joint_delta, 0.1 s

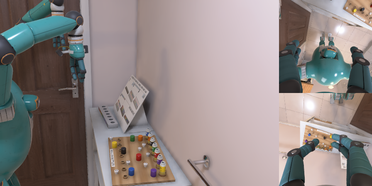R joints 10 142 21 94 -33 98 111, 316 -327 446, 6 5 -100, -2 100 5, 32, tips 0 -25 146, 12 24 147, -12 24 147. L joints 147 44 -85 69 -42 114 -25, 339 41 528, 0 0 -100, 0 -100 0, 126, tips 0 75 145, 12 -74 147, -12 -74 147. Torso joints 487. Base. Camera -10 -1324 723, 51 80 -32, 85 -53 3

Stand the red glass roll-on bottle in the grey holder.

R551458459506479493465501t500500500i500501500m500501500 L500499500500500500500500
